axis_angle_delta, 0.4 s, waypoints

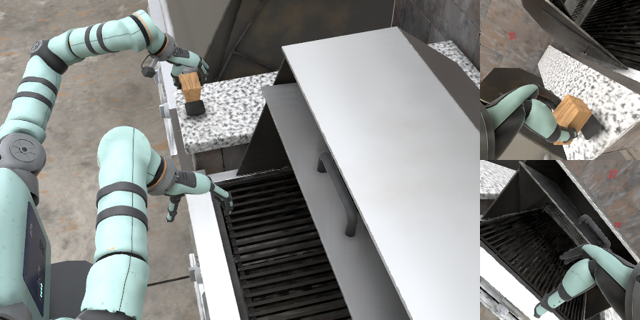R 400 -62 256, 0 0 -100, 100 0 0, 81, tips 13 -10 103, 18 89 104, 3 90 105. L 448 409 186, -1 16 -99, -100 -4 0, 40, tips 13 -11 105, 17 -64 105, 3 -65 105. Camera 382 -731 1025, 11 71 -70, 98 -21 -6

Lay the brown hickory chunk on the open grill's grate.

right position: 0.0 -0.1 0.0; rotation: 0.80 -0.60 0.04 0.1
left position: 3.6 -14.3 -0.5; rotation: 0.02 -0.01 1.00 7.5; gripper: 2.6; thumb: 0.2 -2.2 -0.4; index: 0.0 1.5 -0.3; middle: 0.0 0.8 -0.2
